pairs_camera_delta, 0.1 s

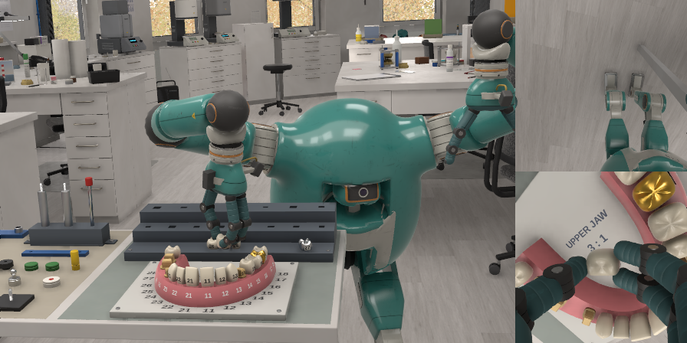R -63 116 1348, -5 94 35, 67 29 -68, 18, tips 0 -18 145, 12 18 147, -12 16 146. L 439 -32 1411, 4 97 22, -100 5 -2, 126, tips 0 75 145, 12 -74 147, -12 -74 147. Base. Camera 510, -4 -97 -22

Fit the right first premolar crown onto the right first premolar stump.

R: position x=+22 y=+8 z=-48 rotation rx=-1.5 ry=-7.7 rz=-1.8 grip=-15 thumb thumb_x=+0 thumb_y=+6 thumb_z=-2 index index_x=+0 index_y=-5 index_z=-2 middle middle_x=+0 middle_y=-4 middle_z=-1 | L: position x=+0 y=+0 z=+0 rotation rx=+0.0 ry=+0.0 rz=+0.1 | base forward=+0 left=+0 turn_left=+0.0
